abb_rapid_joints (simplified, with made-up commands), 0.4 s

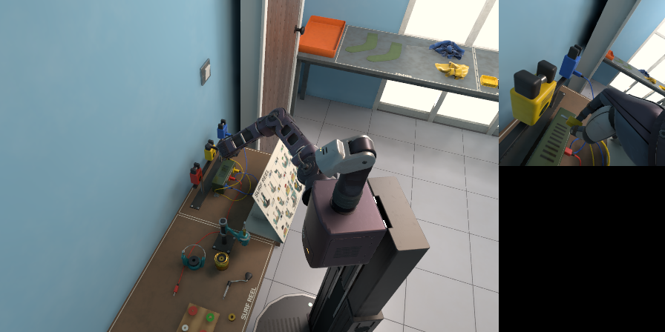R joints 44 81 -84 77 48 -65 145, 323 -623 173, 20 -12 -97, -51 -86 0, 2, tips 14 29 105, 14 49 106, 6 38 53, -9 36 47, -18 35 42. Torso joints 852. Base. Camera 356 506 1373, -8 -66 -74, -99 10 2
MoveAbsJ [44.2,80.7,-83.8,76.7,48.2,-64.7,144.6], v10, fine, tool0;
g_MoveTo 1.9;
Set_thumb [14.2,28.7,104.7];
Set_index [13.9,48.6,105.8];
Set_middle [5.7,37.7,52.8];
Set_ring [-8.5,35.8,46.9];
Set_little [-18.3,35.1,42.4];
Set_torso [852.1];
Set_base [0.0,0.0,0.0];

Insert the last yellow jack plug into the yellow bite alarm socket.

MoveAbsJ [45.9,77.6,-82.7,70.3,49.7,-63.8,135.6], v80, fine, tool0;
g_MoveTo 0.0;
Set_thumb [15.2,38.8,101.6];
Set_index [15.3,38.4,102.4];
Set_middle [5.7,37.8,52.7];
Set_ring [-8.7,36.0,46.7];
Set_little [-17.9,35.1,42.3];
